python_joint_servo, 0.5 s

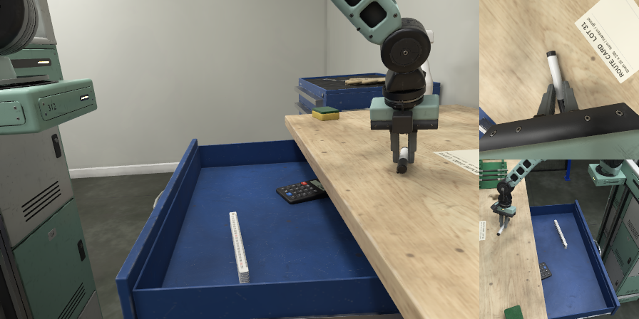R joints -22 63 -15 76 -135 -35 -83, 858 68 175, 18 24 -95, 89 -46 5, 16. Torso joints 799. Camera 546 -582 395, -2 95 -30, 100 0 -7
arm.servo_j([-0.376, 1.108, -0.268, 1.321, -2.351, -0.614, -1.451])
arm.gripper.move(0.016)
torso.move(0.799)

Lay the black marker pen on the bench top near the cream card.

arm.servo_j([-0.376, 1.120, -0.266, 1.312, -2.349, -0.612, -1.451])
arm.gripper.move(0.038)
